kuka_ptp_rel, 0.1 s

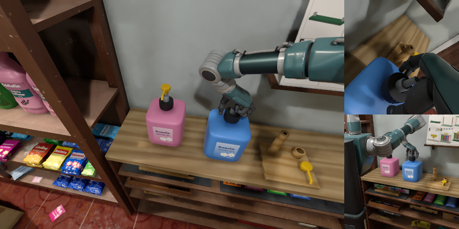R joints 114 28 -129 87 90 -94 143, 580 -219 217, 1 0 -100, -4 -100 0, 70, tips 15 5 124, 23 90 125, 6 89 125, -10 42 60, -22 40 54. Torso joints 777. Base. Camera 136 -1 651, 71 1 -71, 1 -100 0

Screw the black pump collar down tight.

PTP_REL {A1 -0.31, A2 4.19, A3 2.00, A4 4.88, A5 -7.26, A6 3.06, A7 -8.70}
GRIP(70.1)
SET_ring({ring_x 0.0, ring_y 0.1, ring_z 1.5})
SET_torso({t1 -1.3})
